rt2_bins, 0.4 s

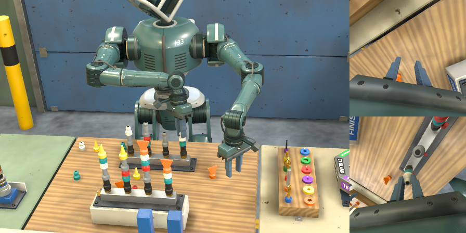R 434 76 139, 23 5 -97, -78 -59 -22, 18. L 628 266 106, 0 -1 -100, 67 -74 1, 36. Base. Camera 2057 207 1179, -86 -8 -51, -6 100 -6

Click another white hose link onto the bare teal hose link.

0 132 129 129 124 141 128 237 128 128 128 128 128 128 172 128 128 128
